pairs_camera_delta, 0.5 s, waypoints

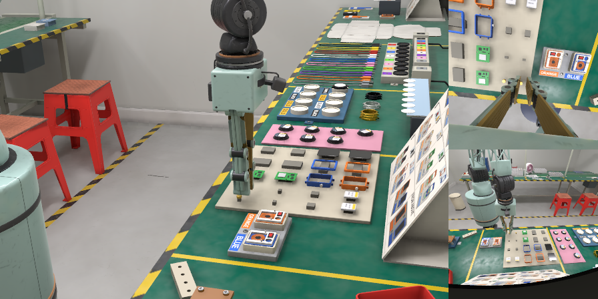R 39 64 1224, 4 93 36, -29 35 -89, 18. Camera 1371, -4 -93 -37

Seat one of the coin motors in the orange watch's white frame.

position x=-1 y=+1 z=+8 rotation rx=+0.9 ry=-0.1 rz=+0.1
